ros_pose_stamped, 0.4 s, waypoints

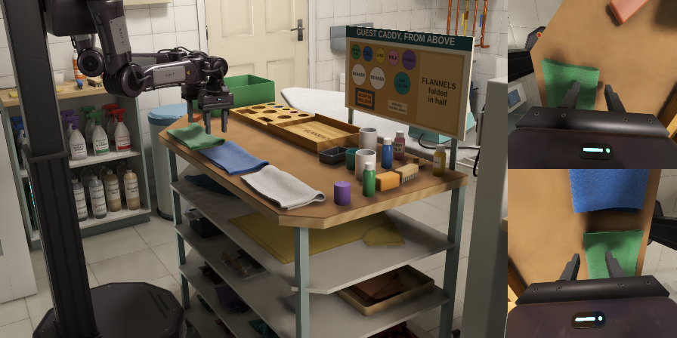R 425 -81 45, -6 0 -100, -100 0 6, 47. L 432 95 45, -9 0 -100, 100 1 -9, 47. Base. Camera -264 -1681 528, 43 84 -34, 88 -47 -4
right_pose: {position: {x: 0.4250, y: -0.0812, z: 0.0450}, orientation: {x: 0.708, y: -0.706, z: -0.021, w: 0.019}}
right_gripper: {position: 0.0475}
left_pose: {position: {x: 0.4324, y: 0.0946, z: 0.0453}, orientation: {x: -0.703, y: -0.710, z: 0.031, w: 0.030}}
left_gripper: {position: 0.0469}
base: {forward: 0.0000, left: 0.0000, turn_left: 0.000}

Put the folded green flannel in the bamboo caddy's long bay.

right_pose: {position: {x: 0.4298, y: -0.0820, z: 0.0211}, orientation: {x: 0.707, y: -0.705, z: -0.032, w: 0.032}}
left_pose: {position: {x: 0.4319, y: 0.0932, z: 0.0203}, orientation: {x: -0.703, y: -0.710, z: 0.034, w: 0.032}}
base: {forward: -0.0001, left: -0.0001, turn_left: 0.000}
